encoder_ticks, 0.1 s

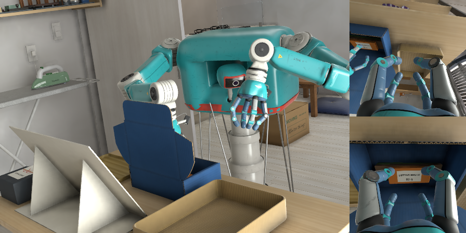R joints 77 13 -58 68 66 -94 29, 514 5 92, 6 4 -100, 82 57 7, 75, tips 0 -43 123, 44 0 123, 0 45 123, -45 0 123. L joints 53 58 -30 124 68 -99 13, 461 248 205, 40 -10 -91, -58 74 -34, 38, tips 0 25 123, 26 0 123, 0 -26 123, -26 0 123. Torso joints 389. Base. Camera 1584 817 584, -78 -57 -26, -56 82 -12
2921,2196,1391,2819,2803,977,2383,75,0,-43,123,44,0,123,0,45,123,-45,0,123,2651,2712,1709,3462,2821,916,2198,38,0,25,123,26,0,123,0,-26,123,-26,0,123,389,0,0,2048

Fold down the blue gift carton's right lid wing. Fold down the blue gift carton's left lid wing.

2913,2276,1430,2973,2808,951,2432,53,0,-31,123,32,0,123,0,33,123,-33,0,123,2711,2662,1706,3324,2861,953,2086,38,0,26,123,26,0,123,0,-26,123,-26,0,123,389,0,0,2048
